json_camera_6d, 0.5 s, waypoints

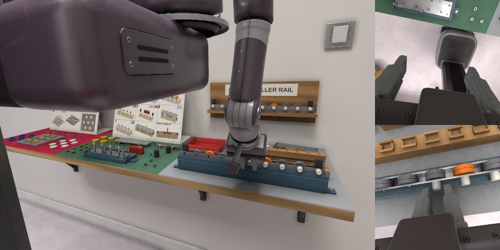R 179 113 611, 28 63 73, 91 7 -40, 22. L -304 -144 701, 4 97 24, 91 6 -40, 94. Base. Camera 326, -4 -97 -24
{"right": {"position": [0.179, 0.113, 0.611], "rotation": [0.298, -0.778, 0.553, 0.914, 0.066, -0.401], "gripper": 0.022}, "left": {"position": [-0.304, -0.144, 0.701], "rotation": [0.408, -0.230, 0.884, 0.912, 0.064, -0.404], "gripper": 0.094}, "base": [0.000, 0.000, 0.000]}

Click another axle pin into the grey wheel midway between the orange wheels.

{"right": {"position": [0.202, 0.077, 0.615], "rotation": [-0.276, -0.720, 0.637, 0.936, -0.351, 0.009], "gripper": 0.022}, "left": {"position": [-0.304, -0.144, 0.701], "rotation": [0.408, -0.231, 0.883, 0.912, 0.064, -0.404], "gripper": 0.094}, "base": [0.000, 0.000, 0.000]}
